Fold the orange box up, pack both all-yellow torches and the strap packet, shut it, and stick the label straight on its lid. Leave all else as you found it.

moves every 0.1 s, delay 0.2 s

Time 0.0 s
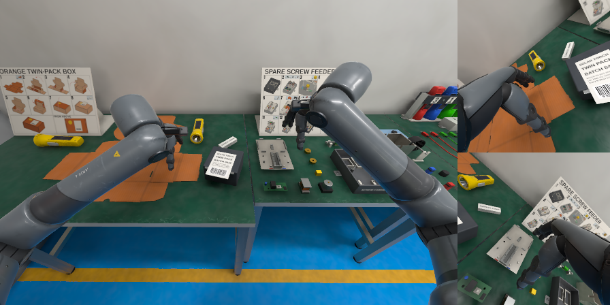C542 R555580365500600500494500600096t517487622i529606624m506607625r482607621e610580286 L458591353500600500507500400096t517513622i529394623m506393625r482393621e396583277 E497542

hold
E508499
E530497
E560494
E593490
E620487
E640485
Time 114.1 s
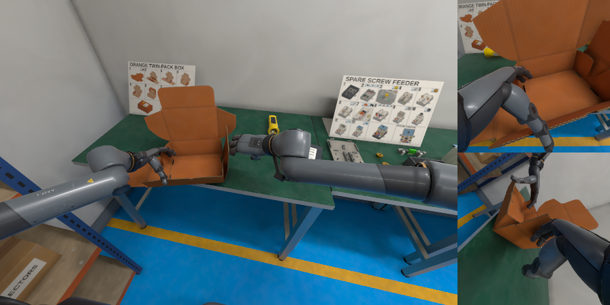C542 R517606368492584554405477522057t517510623i527584625m506583624r484584621e612551285 L445620361553585505512498401096t518529612i530384615m506380614r479366602e378562257 E509543

L499502502498499500500
L499501502498499499500t499497502i500501501m500501501
L499500502498499499500
L499500502498500499500
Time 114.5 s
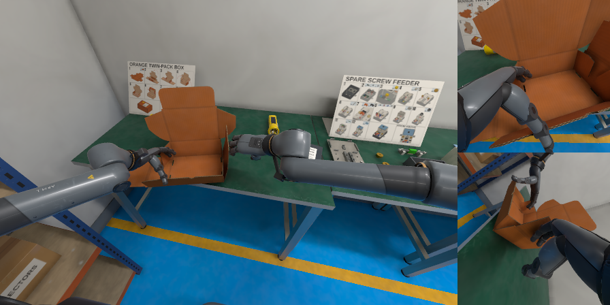C542 R517606367492584554405477522057t517510623i527584625m506583625r484584621e612551284 L445620361553585503513495401096t518531611i531381614m506378615r479366602e378561258 E509543

Rm500500499 L499500502498500499500
Lt499496503i500501501m500501501
L499500501498499500500t499496502
Rm500501500 L499500502
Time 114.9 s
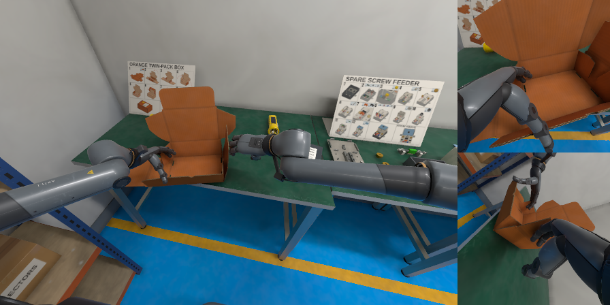C542 R517606367492584554405477522057t517510623i527584625m506583625r484584621e612551284 L445619362554584500514492401096t518529612i530382616m506380616r479367602e378560259 E509543

L499500502499499499500t499497502i500501500m500501500
L499500502498499499500
Rm500501500 L499501502i500501500
L499501502499499500500
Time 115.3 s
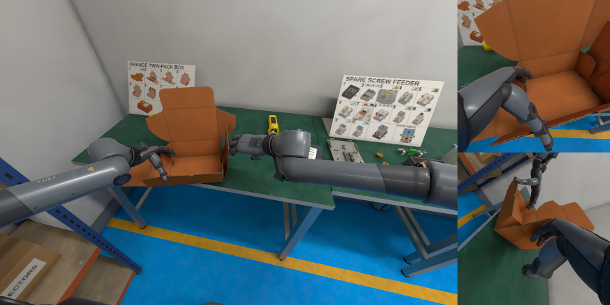C542 R517606367492584554405477522057t517510623i527584625m506583625r484584621e612551284 L445619362554584499515489402096t517527614i530383616m506382617r479368603e379559260 E509543

L499501501t499498501
L499501501499499499500
L499501501499499499500
L499501501
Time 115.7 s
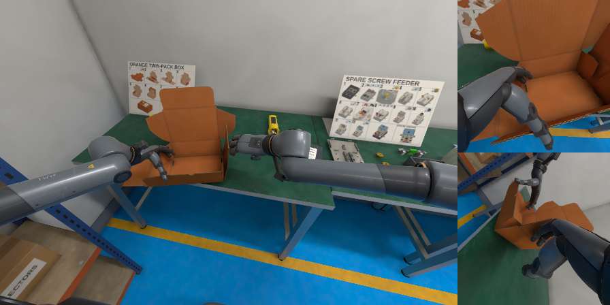C542 R517606368492584554405477522057t517510623i527584625m506584625r484584621e612551284 L444619363554584498516488402096t518527614i530384616m506382617r479368603e379559261 E509543

L499501501499499500500
hold
L500501501
hold
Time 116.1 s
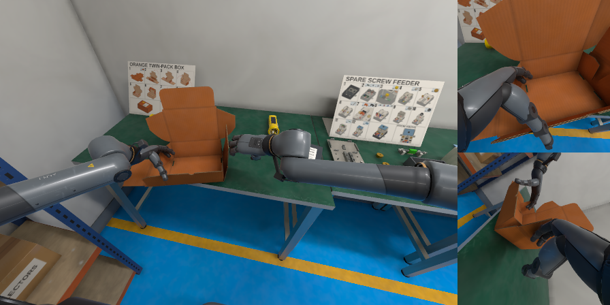C542 R517606367492584554405477522057t517510623i527584625m506584625r484584621e612551284 L444619363554584498517487402096t517526615i530384616m506382617r479368603e379560261 E509543

hold
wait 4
L500501500499500499500
L500502500498500499500
L500503500497500499500
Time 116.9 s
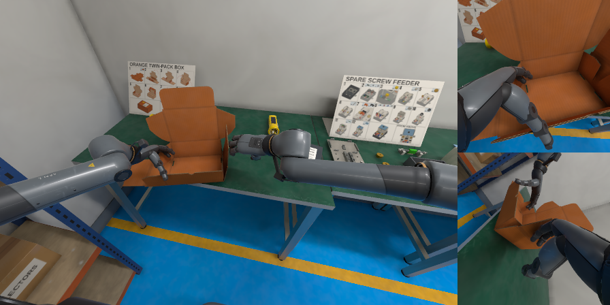C542 R517606367492584554405477522057t517510623i527584625m506584625r484584621e612551284 L444619363554584498517487402096t517526615i530384616m506382617r479368603e379560261 E509543

L500503499
L500504499498500500500
L500504499497500499500
L500504499497500499500
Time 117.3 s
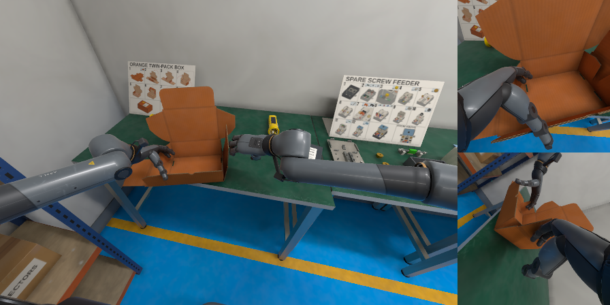C542 R517606368492584554405477522057t517510623i527584625m506584625r484584621e612551284 L444619363554584497517485403096t517526615i530384616m506382617r479367602e379560262 E509543

L500504499497500499500
L500504499
L500505499497500499500
hold
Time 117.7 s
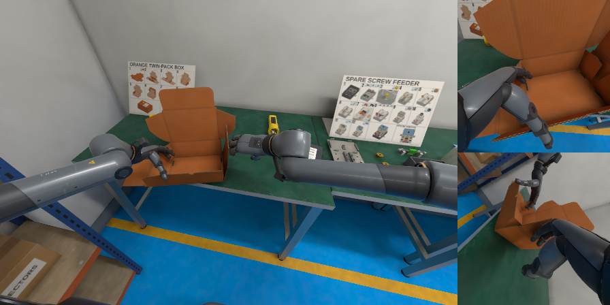C542 R517606368492584554405477522057t517510623i527584625m506584625r484584621e612551284 L444620363554584495518483403096t517526615i530384616m506382617r479366601e379559262 E509543

hold
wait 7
L501504501498501499500
L501505501
L501505501498502498500
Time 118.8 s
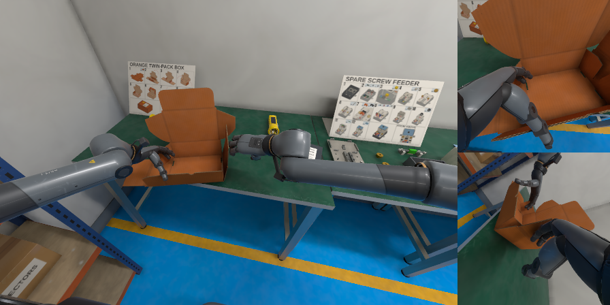C542 R517606368492584554405477522057t517510623i527584625m506584625r484584621e612551284 L444620363554584494518482403096t517526615i530384616m506382617r479366601e379560263 E509543

L501505501
L501506501
L501506502498502499500
L502507502
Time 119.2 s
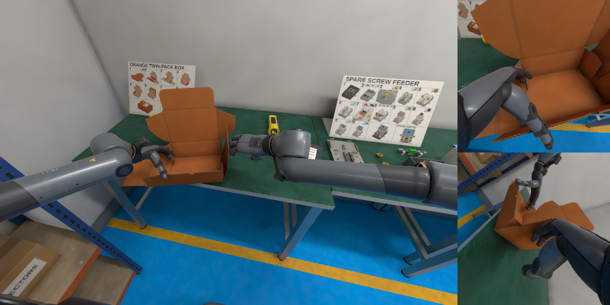C542 R517606368492584554405477522057t517510623i527584625m506584625r484584621e612551285 L444620364554584494516482403096t518527614i530384616m506382617r479366601e379560264 E509543

R498501502 L502507501498502498500
R494498509499495500500
R489495516499490501500i500499500m500499500
R487493518499490501500
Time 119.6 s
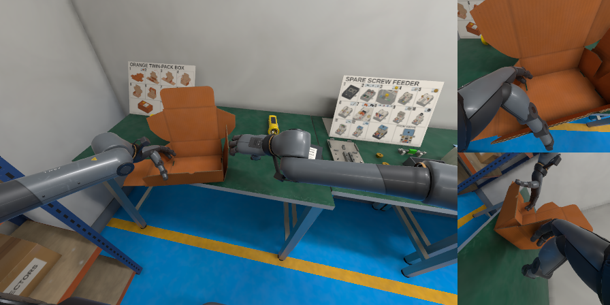C542 R516606368492584554405477521057t517510623i527584625m506584625r484584621e610549286 L444620364554584493515482403096t518527614i530384616m506382617r479365601e379561264 E509543

R486496514498491501500
R489494515498491502500e445431518
R491489518497491502500
R488487517496490502500
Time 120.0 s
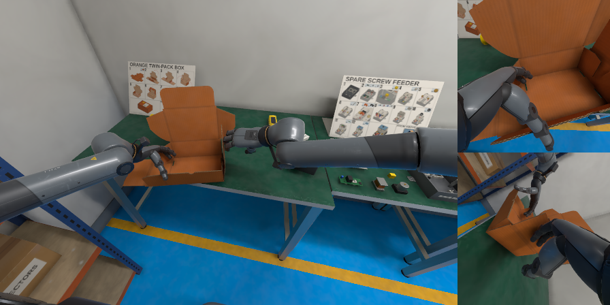C542 R509603375480584550404474505056t517510623i527583625m506583625r484584621e593524294 L444620364554584492515481403096t518528614i530384616m506383617r479365600e379561264 E509543

R483493512496490502500e466495511
R481500508497493503500m500501500e484511511
R479506504499497503500r500499500e495517509
R480507502500499502500e500517507
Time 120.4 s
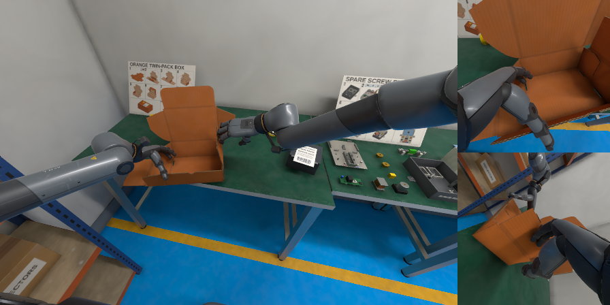C542 R504599380471585543404471494056t517510623i527582625m506582625r484584621e577518299 L444620364554584492515481403096t518528614i530384616m506383617r479365600e380561264 E509543

R488505501i500503500
Ri500505500
Ri501506500
Ri501507501
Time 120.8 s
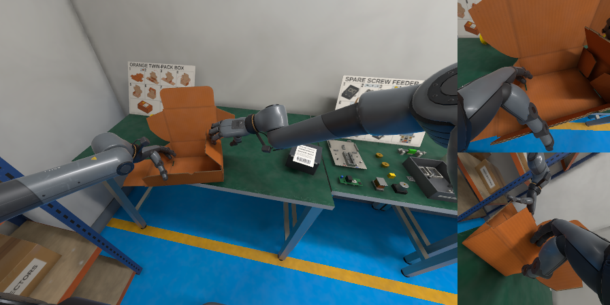C542 R497601380469585542405469492054t517510623i526579624m506583625r484583621e576522301 L444621364554584492515481403096t518528614i530384616m506383617r479365600e380561264 E509543

Ri501507501
hold
Ri501506500
hold
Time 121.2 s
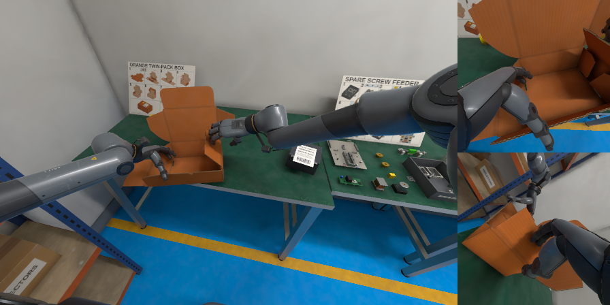C542 R497601380468585542405469492056t517510623i527582625m506583625r484583621e576523301 L444621364554584492515481403096t518528614i530384616m506383617r479365600e380561264 E509543

R497505501500500501500
R491514502500500502500
R488521503500500503500t500498500i501506499m500502500r500502500
R491520503500501504500
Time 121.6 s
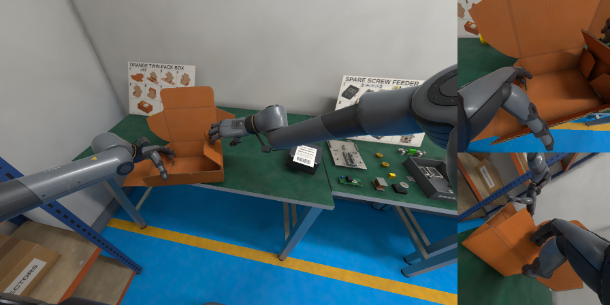C542 R496602380467584542406468492057t517510623i527584625m506583625r484583621e576525302 L444621364554584492515481403096t518528614i530384616m506383617r479365600e380561265 E509543

R496517503501501504500t500499501
R499514502i500502500
R500513502501501501500i500500501
R499513502502501500500i500498501
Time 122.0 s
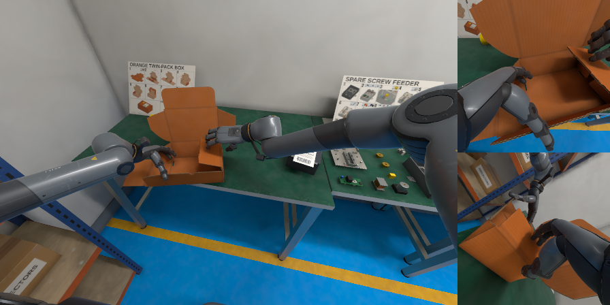C542 R493610381463582543408462493062t517509624i527589624m506585624r484585621e578534304 L444621364554584492514481403096t519528614i530384616m506383617r479365600e380561264 E509543

R498513503503501499500t500502499i499494500m500498500r500498500
R498512503503501498500i500495500
R499511503504502497500t500502500i500495500
R499512502504502496500t500502500i500498500m500499500
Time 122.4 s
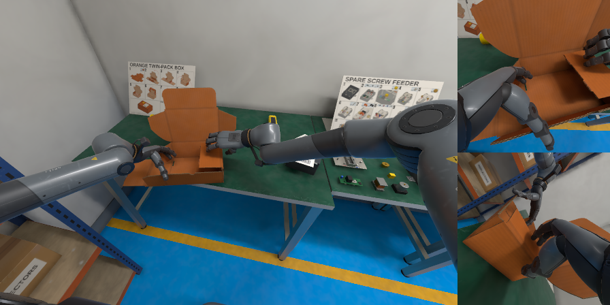C542 R493614381463581546408462492059t517510624i527588625m506584625r484584621e579539304 L444621364554584492515481403096t519528614i530384616m506383617r479364600e380561265 E509543

R499511502503501496500t500506500i500496500m500498500r500496500
Rt500506500
Rt500498500i500496500m500501500r500501500
Rt500496500m500501500
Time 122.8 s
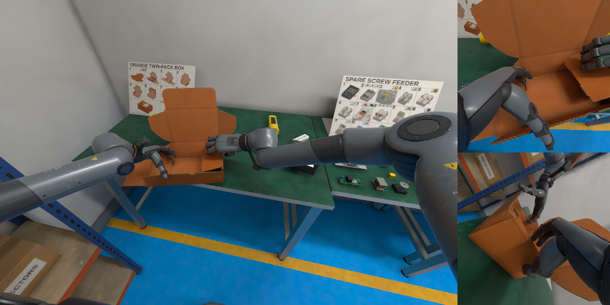C542 R492617382467580551406466492053t517514623i527585624m506582625r484581621e580542304 L444621364554584492515481403096t519528614i530384616m506383617r479364600e379561265 E509543

Ri500497501
Rr500501500
R500504501501501498500t500501500i500499500r500496500
R499507502503501495500t500505500i500497500m500499500r501494500
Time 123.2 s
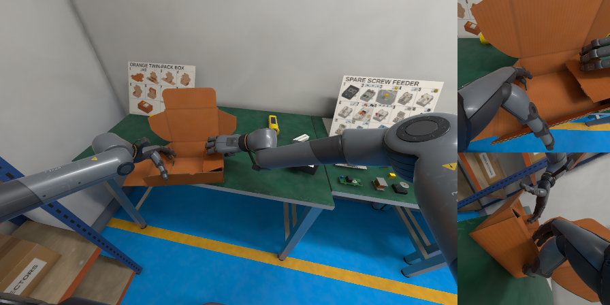C542 R492618382467580551406466492055t517511623i527583625m506583625r484583621e580542304 L444621364554584492515481403096t519528614i530384616m506383617r479364600e380561265 E509543

R499510503504501493500t500508500i500496500m500498500
R499511502504501492500
R500512502504501491500
R502513503504501491500
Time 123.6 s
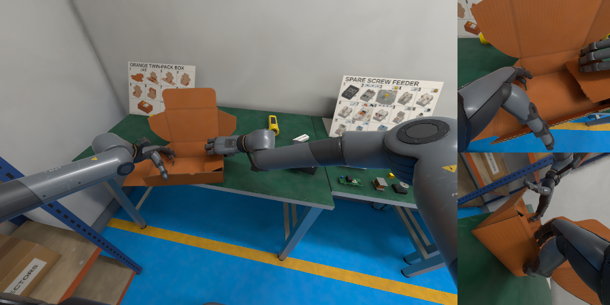C542 R492620382474579555404474492048t517517624i527582625m506581625r485577621e581545304 L444621364554584492515481403096t519527614i530384616m506383617r479364600e380561265 E509543

R503513503503501492500t500501500 L500505501
R503512503
R503512503500501497500
hold
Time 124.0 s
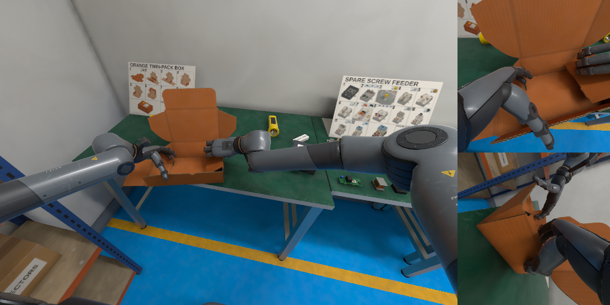C542 R492621383480578559402482491048t517518624i527585625m506581625r485577621e582548304 L444621364554584492514481403096t519527614i530384616m506383617r479364600e380561265 E509543

hold
Rt501500500
L500505502t498498501i500499500
L499503503501499499500t498501499i501496498m500495498
L499501504503498499500t498505496i501492495m500492495r501508507
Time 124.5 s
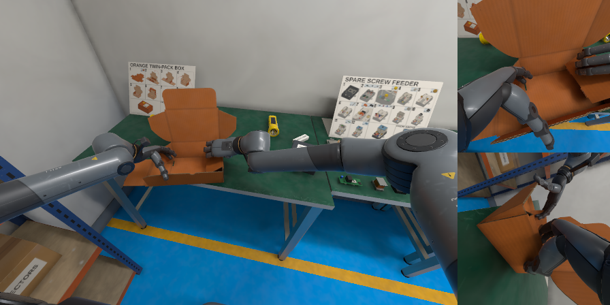C542 R492621383480578560402481491049t517518624i527585625m506581625r485577621e583549304 L444621364554584492514481403096t519527614i530384616m506383617r479364600e380561265 E509543

L499499505504498500500t498505496i501492494
L499498505505498500500t497504496m500491494r501509507
L499495506506498500500t497502497i500497498m500488493r501511508
R504510502 L499493506507497500500t497502497i500498498m500487491
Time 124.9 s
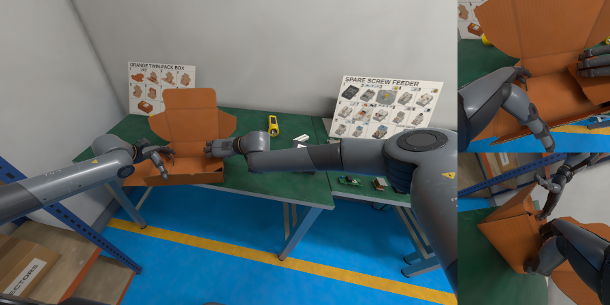C542 R492621383480578559402481491049t517517624i527585625m506581625r485577621e583549304 L444621365554584497517485403096t519533609i531375611m506383617r479365601e380562263 E509543

Rt500501500 L499492505508497501500t497501498m500486490r501512508
L498493505508498501500i500499499m500484489r501512508
L498492505508498502500t497499499m500482488r501513509
L498491504509498502500t497499500m500481487r501514509e499504492
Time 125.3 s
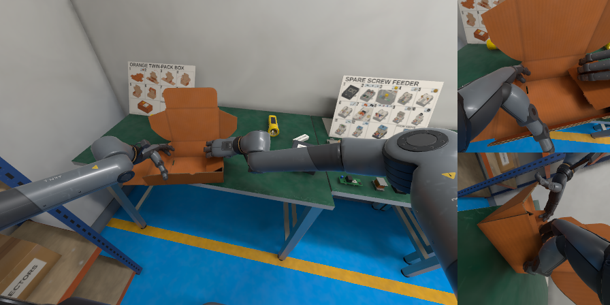C542 R492621383480578560402481492049t517517624i527585625m506581625r485577621e583549303 L444619366554584504520492402096t518536607i531374609m506380614r479367603e379563261 E509543

L497489504509498502500m500481487r502515509
L497488504509498502500t497498500m500481486
L498488504508497502500t497498500m500481486r502516509
L498486504508497502500t498496503i500503503m500492497r501507504
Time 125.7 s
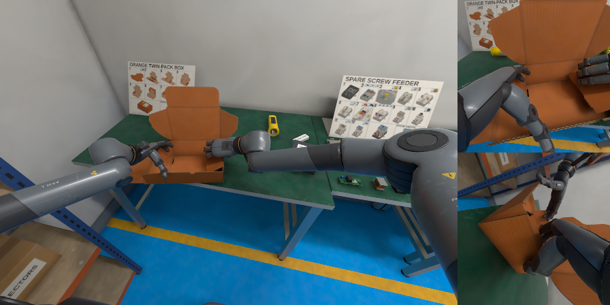C542 R492621383480578560402481492050t517517624i527585625m506581625r485577621e583549303 L444615366552584511521500402096t518535607i531373609m506377612r479368604e379563259 E509543

Rt500502500 L498483504508498502500t499497502i500502501m500496499r500505503
L500481502508499502500t500493505i500505503m500504503r500502501
Ri500495500 L502481499507501501500t500488508i500508504m500509505r500501501
L504482500506505504500t501500500i500499500m500501501r500500501
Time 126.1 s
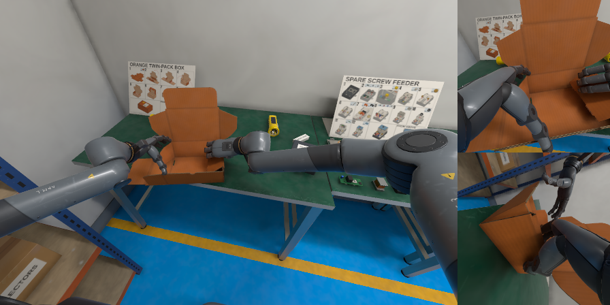C542 R492622383481578559402482492049t517517624i527584625m506581625r485577621e583549303 L444608367550584520522510403096t516531610i531376611m506372610r480374608e379565256 E509543

L507490502504513511500t501501502i500502503m500503504r501505505
L510496504502519516500t501495504i499507506m500508507r501510508
L510498506501520518500t500490505i499512508m500512508r501513509
L509498506501520518500t500491504i499513508m500513508r501513508
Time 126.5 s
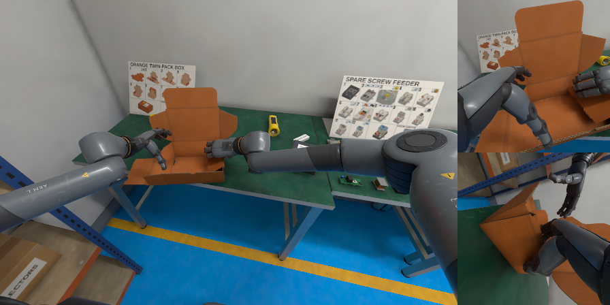C542 R493622383481578560402482492049t517517624i527584625m506581625r485577621e583549303 L446604367543588519507517402096t517528614i531378614m506376614r480377611e378554260 E509543

L508498504502521518500i499512506m500512506r501513505
L509498504502521518500i499505503m500511504r501506503
L509499504501521518500t500499500i500504502m500504502r500504501
L510501504501521518500t500498501i499506501m500506500r501506500
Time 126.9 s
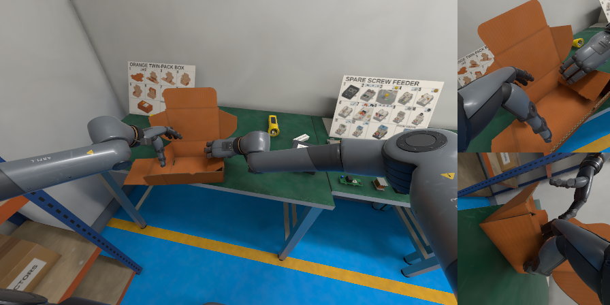C542 R492622383481578560402482492049t517517624i527585625m506581625r485577621e583549303 L449603369519598510468516407096t517517620i529394623m506394624r482394621e380548269 E509543

L511504505502519517500t500495502i499511501m500509500r501512500
L512510506504517515500t500490503i499507500m500512500r501511500
L513520508505514512500t500488503i500505500m500506500r500505500
L514528509505511510500i499506500m500505500r500505500
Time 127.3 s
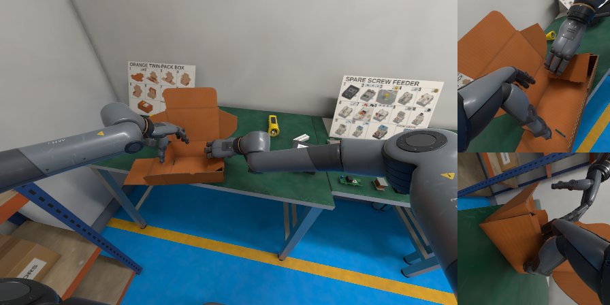C542 R492622383481578560402482492049t517517624i527585625m506581625r485577621e583549303 L453604371497599511439506421092t517512622i528404625m506403624r483405621e383554277 E509543

L514532510505508507500t500492501m500504500
L512532508504505505500t500494500
L507530505503503503500
L503527503t500496500
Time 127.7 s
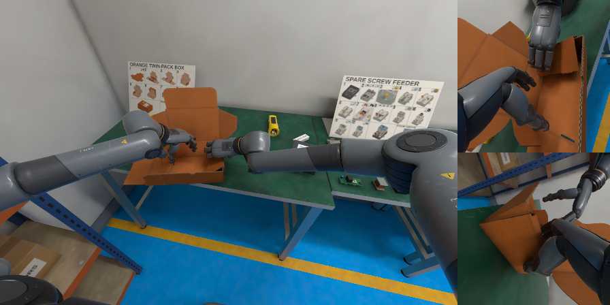C542 R492622383481578560402482492049t517517624i527585625m506581625r485577621e583549303 L458617375487597518429503430075t517501624i528410625m506409624r483409621e388565283 E509543

L501524502t500496500i500503500m500502500
L500521501500500500500t500499500i500501500m500501500
L501518501t499499500
L501516501i500499500m500499500
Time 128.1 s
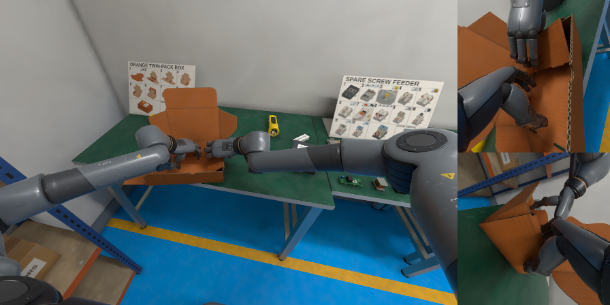C542 R492622383481578560402482492049t517517624i527585625m506581625r485577621e583549303 L459628375486597520428504431069t517497624i527411625m506411624r484410621e390571283 E509543

L500515501i500499500
L500511501
L498511500
Lt502498500
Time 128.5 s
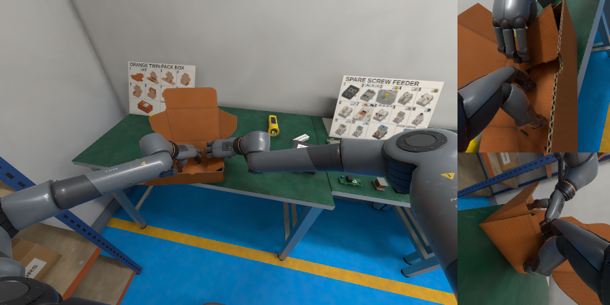C542 R492622383481578560402483492049t517517624i527585625m506581625r485577621e583549304 L460632376486597520428504431071t515498623i527411625m506410624r484410621e390574284 E509543

hold
Lt503497500
R501507501500500497500 Lt503497501
R501509500502502496500
R503510499503503495500e511530494
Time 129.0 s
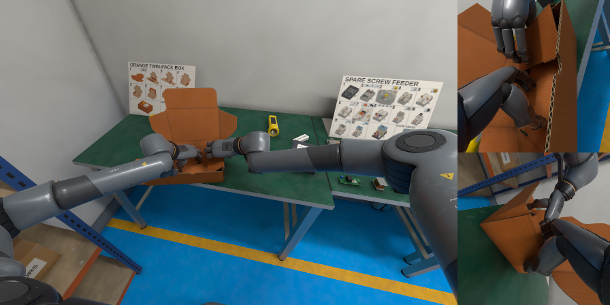C542 R492622383482578560402483492049t517518624i527585625m506581625r485577621e583549304 L459632376486597520428504431071t515498623i528410625m506410624r484410621e390574284 E509543

R505511500503503495500e511530492 Lt503497501
R505512500503504494500e507528493 L498511501t504497501
R505513500503504494500e505525493
R505514501502503494500
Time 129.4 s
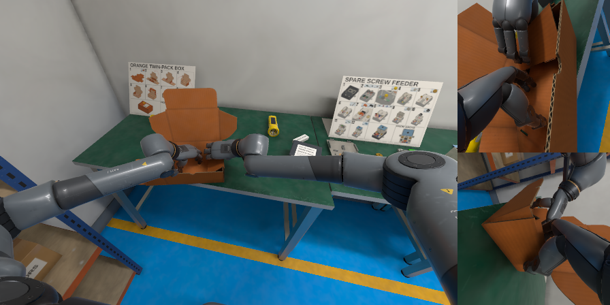C542 R493622383489575566401488497048t517519624i527586624m506581625r485577621e587561301 L459632376485597520428503431071t516497624i528410625m506410624r484410621e390574285 E509543

R505514502501502495500
Ri499492500 Lt505497500
hold
R505514503
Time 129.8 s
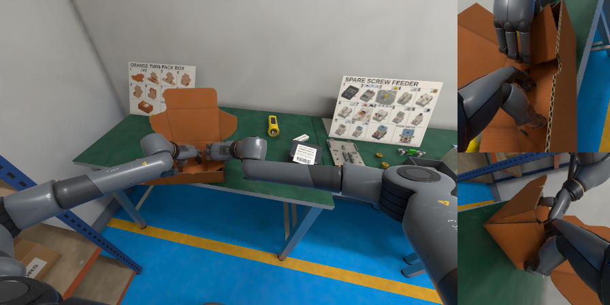C542 R493622383492573568401490498049t517519624i527587624m506581625r485577621e588567300 L459632376485597520428503431071t516497624i528409625m506410624r484410621e391574285 E509543

Li500501501
Lt505496501
R500503503500500500500 L500503503499500500500i500502501
hold
Lt504497501i500502500
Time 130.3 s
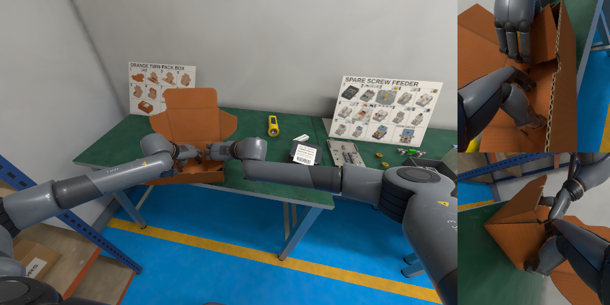C542 R493622382491573568401489498048t517518624i527586624m506581625r485577621e589567299 L460631376485597520427503431070t518496624i528409625m506410624r484410621e391573285 E509543

Rt500502499i500495500 Lt502497500
hold
R503505502499500498500 Lt499497500i500499500m500501500
R504507502499500497500 L500506500t498493500i500502500m500502500
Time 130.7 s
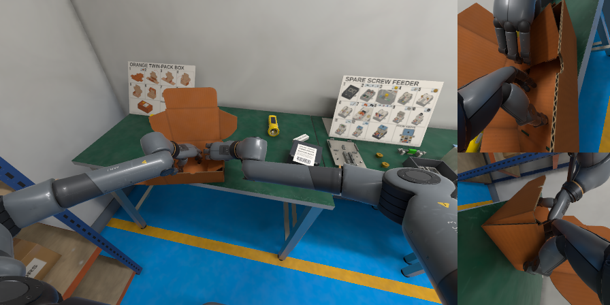C542 R493622382490573568401489498049t517517623i527584624m506581625r485577621e589567299 L460631376485597519427502431069t519496624i527411625m506410624r484410621e391573284 E509543

R505508503499501496500 L499507500
R506510503 L499509500t498495500i500501500
R507512503499501496500 L498510500500500499500t499498500
R508514503 L498511500t500499500m500499500
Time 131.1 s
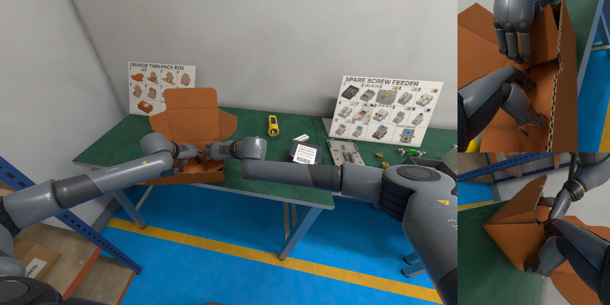C542 R493623383492573568400491498048t517519623i527586624m506581625r485577621e588566300 L460632376485597520428503431066t517494624i527411625m506412624r484410621e391574285 E509543

R507515503498501496500 L498512501t501500500i500500499
Ri499492501 Lt501501500
hold
L497512502
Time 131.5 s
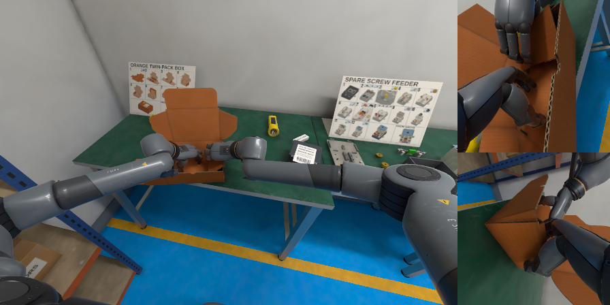C542 R494623383493574567400491499049t517519623i527588624m506581625r485577621e588565300 L460632376485597520428503431067t516494623i527411624m506411624r484410621e391574285 E509543

Lt501501500
R500503503499500500500 L500503503500500500500
hold
R501504503500500498500
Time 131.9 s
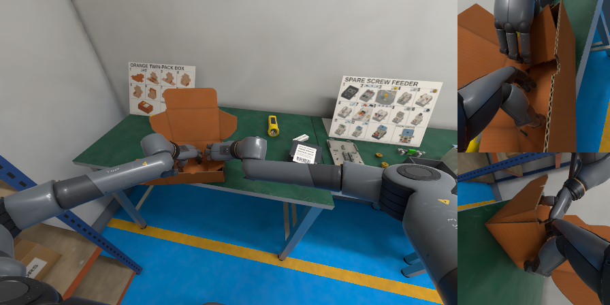C542 R493622382491574567401490499048t517519623i527587625m506581625r485577621e588565300 L460632376485597520428503431067t516494623i527411624m506411624r484410621e391574285 E509543

hold
hold
R503507503 L498504501
R504509503500501498500 L498506501499501499500
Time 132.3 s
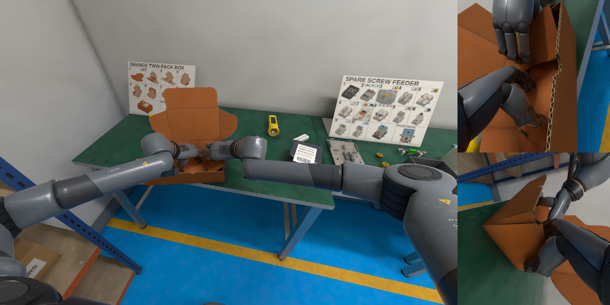C542 R493622382491574567401490498048t517518623i527585625m506581625r485577621e588565299 L460632376485597520428503431067t516495623i527411624m506411624r484410621e391574284 E509543

R505510502500501497500 L498508500499502499500
R506512503499501496500 L497509500
R507514503 L497511501500502500500
R507515503 L497512501
